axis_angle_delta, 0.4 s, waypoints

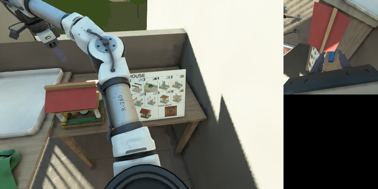R 738 409 410, 12 -12 -99, 69 73 -1, 45. Base. Camera 250 7 718, 68 6 -73, 9 -100 0

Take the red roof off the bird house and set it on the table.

position: 4.2 0.6 -0.1; rotation: -0.19 -0.19 -0.96 4.3
